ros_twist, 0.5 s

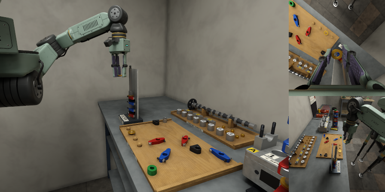R 605 -24 285, 1 -1 -100, -18 98 -1, 30. Base. Camera 138 -583 327, 73 65 -21, 66 -75 0

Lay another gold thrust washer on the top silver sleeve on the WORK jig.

twist: {linear: {x: 0.123, y: 0.112, z: 0.103}, angular: {x: 0.02, y: 0.00, z: -0.63}}
gripper: {position: 0.026}
cmd_vel: {linear: {x: 0.000, y: 0.000}, angular: {z: 0.000}}
